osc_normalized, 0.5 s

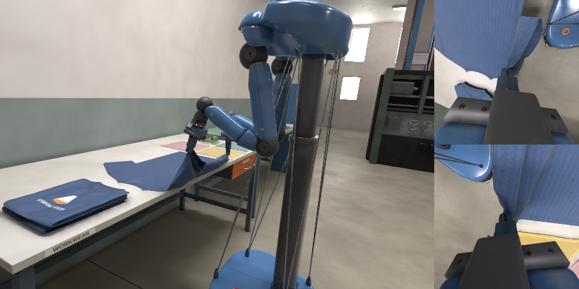R 372 -247 881, -3 0 -100, 96 29 -3, 3. L 346 238 980, 31 0 -95, -95 7 -31, 2. Base. Camera -322 1260 1266, 45 -87 -20, -88 -47 7

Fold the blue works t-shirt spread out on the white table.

[0.206, -0.005, 0.021, -0.036, 0.118, -0.428, 0.97, 0.510, -0.010, 0.032, -0.036, -0.031, 0.109, 0.95, 0.000, 0.000, 0.000]
